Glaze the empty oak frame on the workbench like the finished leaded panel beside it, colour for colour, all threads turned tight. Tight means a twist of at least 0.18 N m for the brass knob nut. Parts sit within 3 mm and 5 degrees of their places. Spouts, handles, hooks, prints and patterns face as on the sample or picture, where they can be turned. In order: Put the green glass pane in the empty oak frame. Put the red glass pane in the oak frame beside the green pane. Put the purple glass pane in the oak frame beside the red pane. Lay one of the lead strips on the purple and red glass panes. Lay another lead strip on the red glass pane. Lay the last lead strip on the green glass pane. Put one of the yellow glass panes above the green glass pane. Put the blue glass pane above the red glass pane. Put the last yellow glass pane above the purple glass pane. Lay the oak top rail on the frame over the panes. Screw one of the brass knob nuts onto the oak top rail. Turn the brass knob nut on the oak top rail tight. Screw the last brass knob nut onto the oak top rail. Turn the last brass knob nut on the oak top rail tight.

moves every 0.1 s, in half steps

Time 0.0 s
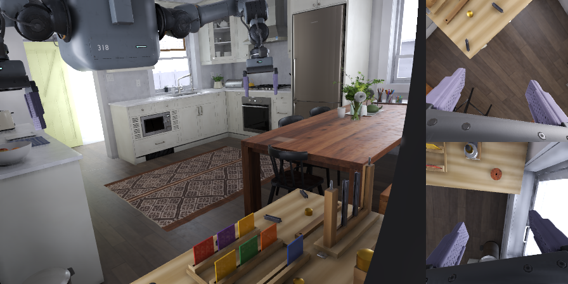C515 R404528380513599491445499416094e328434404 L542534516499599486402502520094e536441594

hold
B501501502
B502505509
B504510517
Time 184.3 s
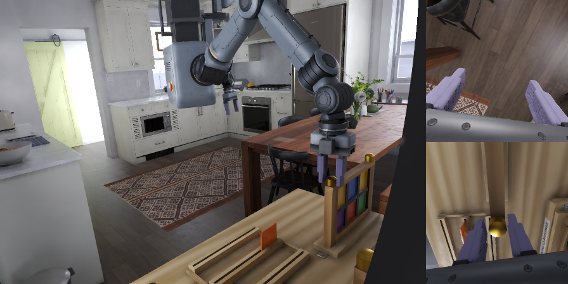C515 R571583422500600499581500441034e536462473 L527581707512599494442502419094e453488734

R500500500501438501500
hold
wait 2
R500500500500500500478
hold
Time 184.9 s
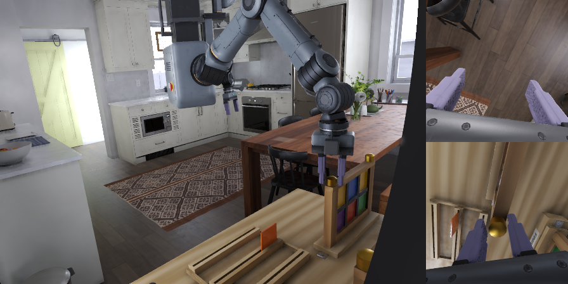C515 R571583421500600500590500456034e538462474 L527581707512599494442502419094e453488734

hold
hold
hold
hold
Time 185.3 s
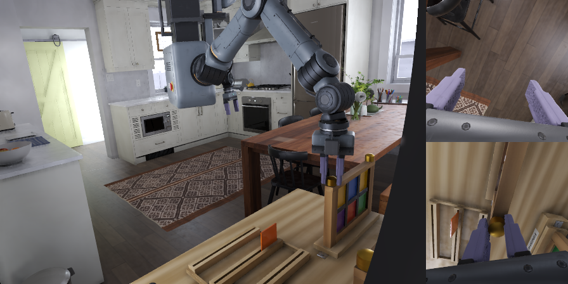C515 R571583421500600500590500456025e538462474 L527581707512599494442502419094e453488734

R500500500500524500500
R500500500500568500500
R500500500500596500500
R499500501500604500500
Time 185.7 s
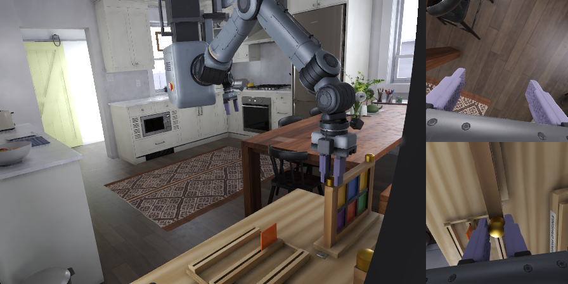C515 R571583421500600500555500417025e534462472 L527581707512599494442502419094e453488734

R497500500499606499500
R497500500499606499500
R499500501500606500500
R497500503500606500500
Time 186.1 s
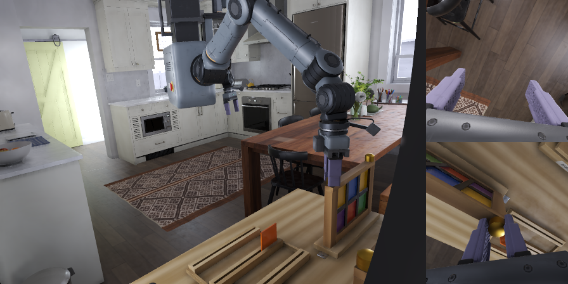C515 R571583421500600500478500402025e527464467 L527581707512599494442502419094e453488734

R497500503500606500500
R497500503500606500500
R497500503500606500500
R497500503500606500500
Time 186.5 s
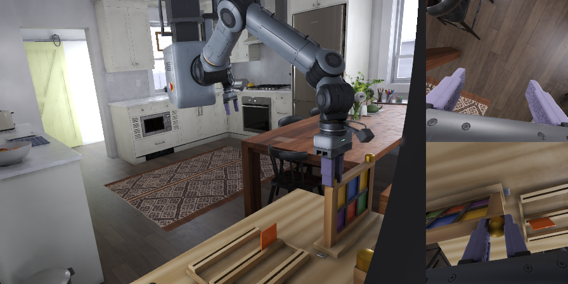C515 R571583421500600499414500449025e521468462 L527581707512599494442502419094e453488734

R499500504501606499500
R499500504501606499500
R499500504503606500500
R499500504501606499500
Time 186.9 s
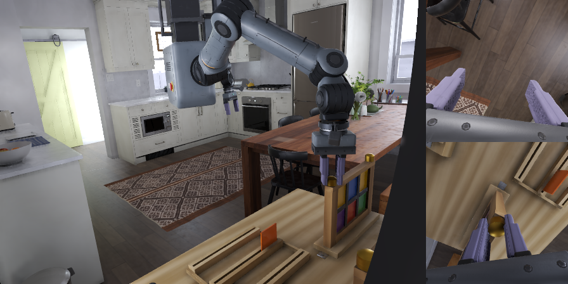C515 R571583421500600499404500526025e516473458 L527581707512599494442502419094e453488734

R499500504501606499500
R500500503501604499500
R502500504501604499500
R502500504501606499500
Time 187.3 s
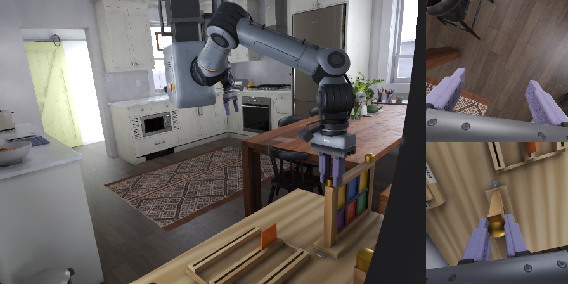C515 R571583421499600499452500588025e512479455 L527581707512599494442502419094e453488734

R502500504501606499500
R502500504501606499500
R501500501500606497500
R501500501500606497500
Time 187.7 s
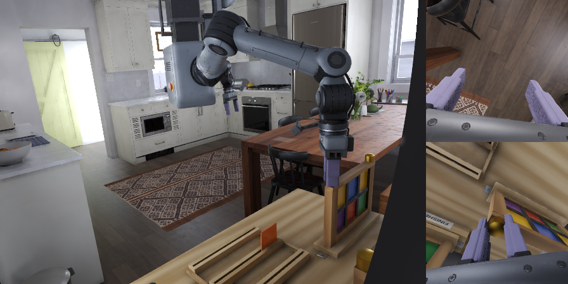C515 R571583421500600500530500595025e510484453 L527581707512599494442502419094e453488734

R501500501500606500500
R501500501500606500500
R501500501500582500500
R501500501500540500500
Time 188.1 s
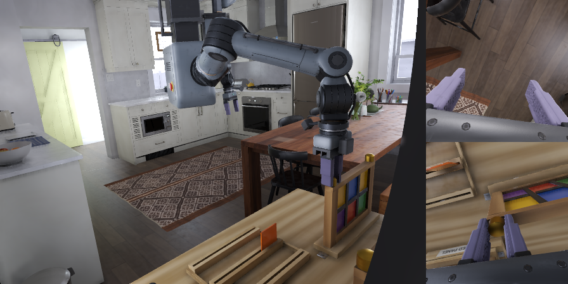C515 R571583421500600500582500557025e508488452 L527581707512599494442502419094e453488734

hold
hold
R500500500500498500510
R500500500500498500509
